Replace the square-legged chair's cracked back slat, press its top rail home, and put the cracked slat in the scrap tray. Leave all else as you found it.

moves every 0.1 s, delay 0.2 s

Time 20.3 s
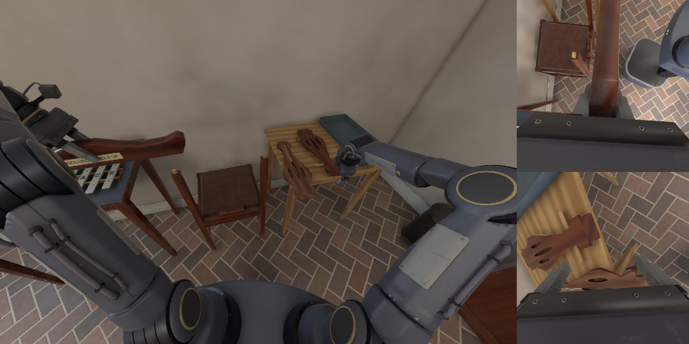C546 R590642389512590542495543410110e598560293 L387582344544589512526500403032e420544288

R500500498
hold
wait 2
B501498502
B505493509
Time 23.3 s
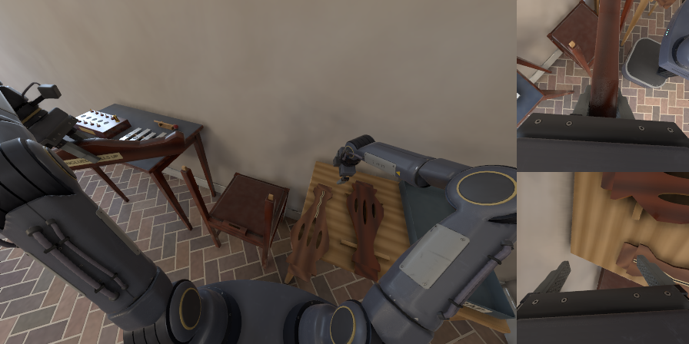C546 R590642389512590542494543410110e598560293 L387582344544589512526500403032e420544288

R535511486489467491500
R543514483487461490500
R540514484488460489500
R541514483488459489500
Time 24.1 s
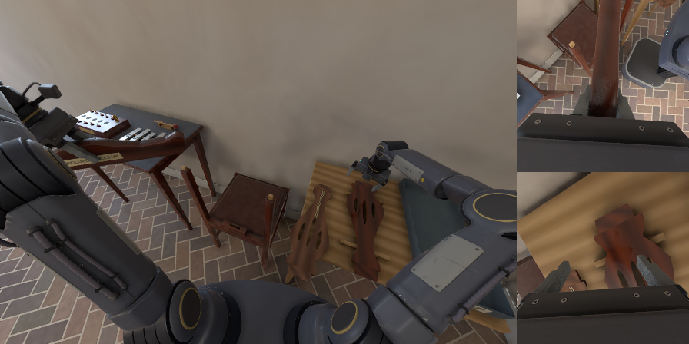C546 R618652379506597522579509439110e612573290 L387582344544589512526500403032e420544288

R508502496
hold
R500499499500500500500
hold
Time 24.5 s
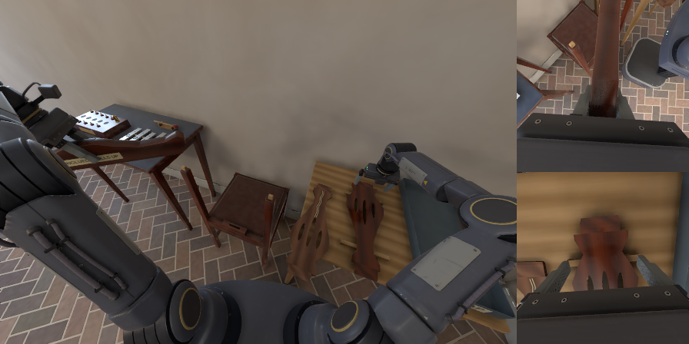C546 R626654376509598515593498463110e615578291 L387582344544589512526500403032e420544288

hold
hold
R500499499
hold
R499498500
hold
R500499499
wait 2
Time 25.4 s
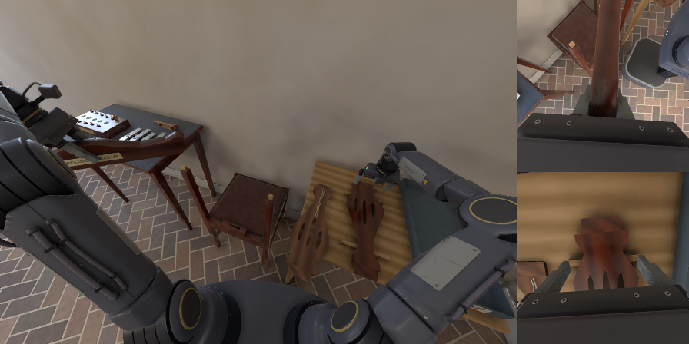C546 R626654376509598515593498463110e615578291 L387582344544589512526500403032e420544288

R502514502493500504500
R504529504487500508500
R502533504489500506500
R500527501494500503500
R500523499
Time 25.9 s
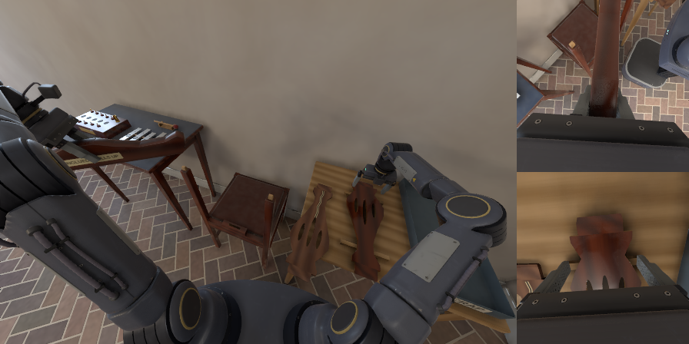C546 R627664377501600502593500463110e614590300 L387582344544589512526500403032e420544288

R500521499
R501513499
hold
hold
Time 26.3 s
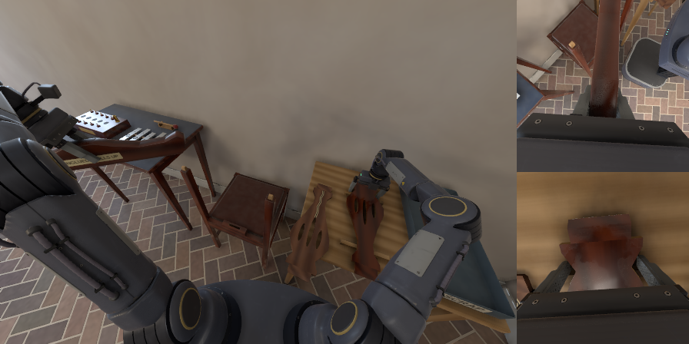C546 R627673377500600500593500463110e614594302 L387582344544589512526500403032e420544288

R500499499500500500460
R500500499500500500460
R500500499500500500460
R500499499
R500499499500500500460
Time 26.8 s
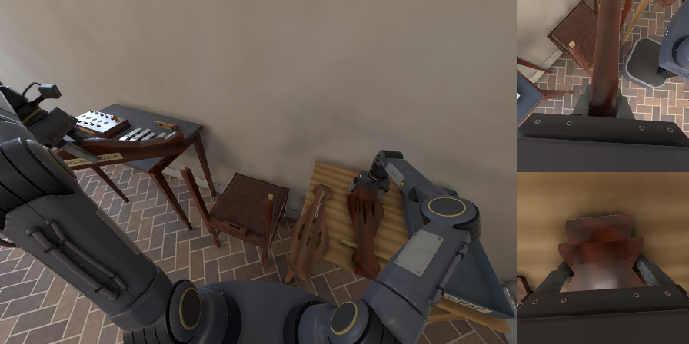C546 R627673377500600500593500463110e614595302 L387582344544589512526500403032e420544288

R500499499500500500490
R500499499500500500490
R500499499501500500490
hold
hold
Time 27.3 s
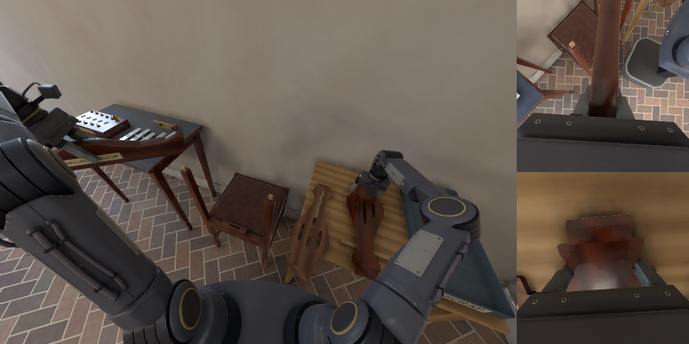C546 R627673377500600500593500463094e614595302 L387582344544589512526500403032e420544288

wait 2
R498494500
R496487500
R493475500
R488465501e490481502
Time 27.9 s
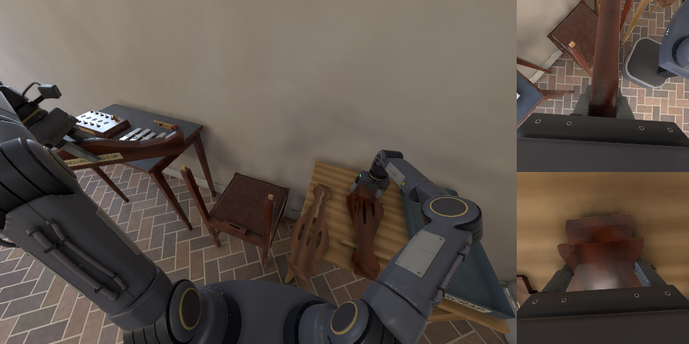C546 R626672378501600501593500463094e614594302 L387582344544589512526500403032e420544288

R480459504
R471459506501500500500
R462463508504500499500
R455468511505500498500
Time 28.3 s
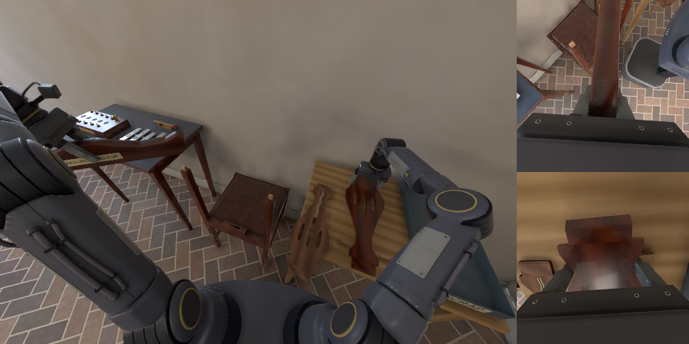C546 R618655380501600502593500463094e610583301 L387582344544589512526500403032e420544288

R452474512505499497500
R449476513506499497500
R450477511506500498500
R448477512506500498500
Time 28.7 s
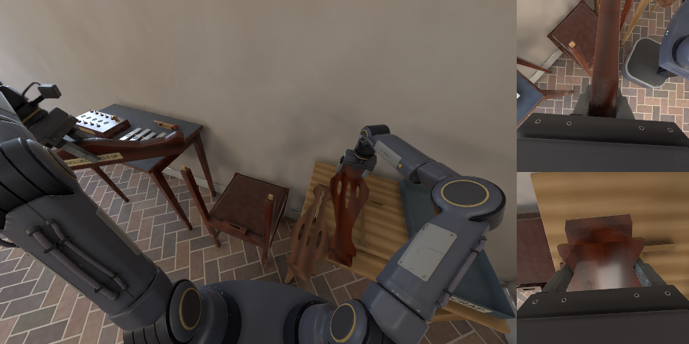C546 R600644385505599511593499463094e605575300 L387582344544589512526500403032e420544288

R451477512506499498500
R456480511506499498500
R467484508504500499500
R479490503502500500500
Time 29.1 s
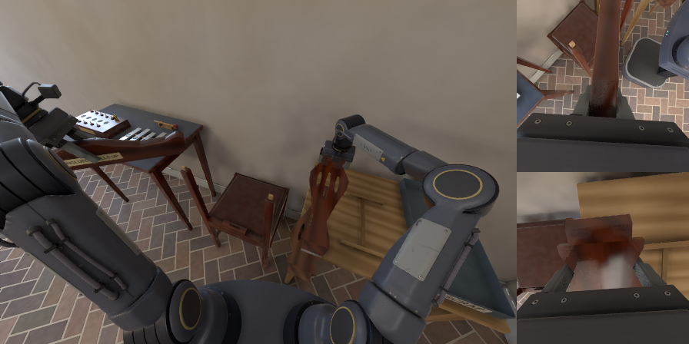C546 R578634390509597522593500463094e597569303 L387582344544589512526500403032e420544288

R490494501
hold
hold
hold
